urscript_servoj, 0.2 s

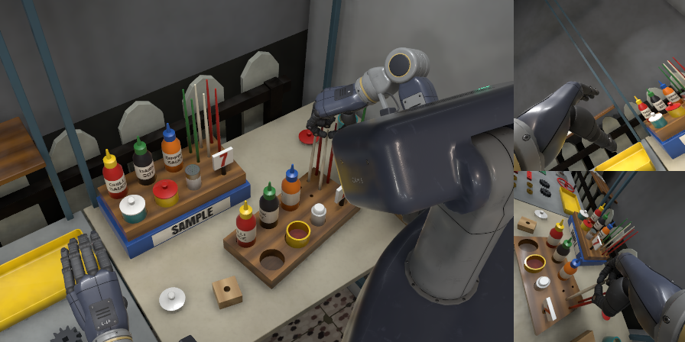R joints 88 41 -44 95 70 -96 -51, 396 -448 205, 11 3 -99, 86 50 11, 0, tips 18 36 106, 19 52 108, 6 44 72, -10 41 64, -22 39 58. L joints -46 -9 41 112 82 -24 -71, 507 79 254, 75 -43 -50, -43 25 -87, 96, tips 15 12 123, 21 -106 124, 4 -106 125, -13 -107 122, -28 -104 102. Torso joints 639. Base. Camera 2 336 1070, 39 -54 -75, -81 -59 0
servoj([1.5439, 0.7211, -0.7716, 1.6536, 1.2270, -1.6794, -0.8900]) # right
rq_move(255) # right
set_thumb([0.018, 0.036, 0.106]) # right
set_index([0.019, 0.052, 0.108]) # right
set_middle([0.006, 0.044, 0.072]) # right
set_ring([-0.010, 0.041, 0.064]) # right
set_little([-0.022, 0.039, 0.058]) # right
servoj([-0.8062, -0.1653, 0.7232, 1.9466, 1.4254, -0.4192, -1.2361]) # left
rq_move(0) # left
set_thumb([0.015, 0.012, 0.123]) # left
set_index([0.021, -0.106, 0.124]) # left
set_middle([0.004, -0.106, 0.125]) # left
set_ring([-0.013, -0.107, 0.122]) # left
set_little([-0.028, -0.104, 0.102]) # left
set_torso([0.639])
set_base([0.000, 0.000, 0.0000])

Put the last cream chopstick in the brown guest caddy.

servoj([1.5483, 0.7121, -0.7739, 1.6543, 1.2222, -1.6775, -0.8980]) # right
set_thumb([0.018, 0.037, 0.106]) # right
set_index([0.019, 0.051, 0.108]) # right
set_ring([-0.010, 0.040, 0.065]) # right
set_little([-0.021, 0.039, 0.059]) # right
set_base([0.000, 0.000, -0.0001])
